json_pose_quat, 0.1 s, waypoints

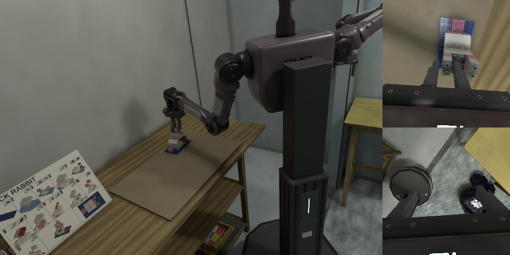R 369 -491 299, 0 0 -100, 0 -100 0, 110. L 465 466 152, 0 0 -100, 63 77 0, 26. Base. Camera -956 487 864, 89 -6 -46, -15 -98 -15
{"right": {"position": [0.369, -0.491, 0.299], "rotation": [0.001, -1.000, 0.001, 0.001], "gripper": 0.110}, "left": {"position": [0.465, 0.466, 0.152], "rotation": [0.001, -0.336, -0.942, -0.002], "gripper": 0.026}, "base": [0.000, 0.000, 0.000]}

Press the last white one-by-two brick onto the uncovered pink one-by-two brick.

{"left": {"rotation": [0.000, -0.340, -0.941, -0.003]}}
